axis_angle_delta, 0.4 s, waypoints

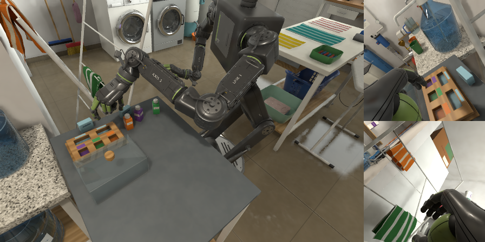R 335 -259 819, 91 -1 -42, 42 -1 91, 45, tips 15 17 125, 21 77 125, 4 77 125, -12 77 122, -28 79 110. L 591 228 991, 11 0 -99, -88 -47 -9, 74, tips 15 -2 124, 23 -91 125, 6 -92 125, -10 -40 66, -22 -39 60. Base. Camera 471 817 1495, -19 -69 -70, -98 20 6

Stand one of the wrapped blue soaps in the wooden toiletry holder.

right position: 0.0 0.0 0.0; rotation: -0.57 -0.82 0.03 0.1; gripper: 4.6; thumb: 0.0 0.0 0.0; index: 0.0 0.0 0.0; middle: 0.0 0.1 0.0; ring: 0.0 0.0 0.0; little: 0.0 0.0 0.0
left position: 11.0 -5.7 -5.7; rotation: -0.88 -0.44 0.18 15.4; thumb: 0.0 0.0 0.0; index: 0.0 0.0 0.0; middle: 0.0 0.0 0.0; ring: 0.0 0.1 0.0; little: 0.0 0.0 0.0
base: 0.0 0.0 0.0
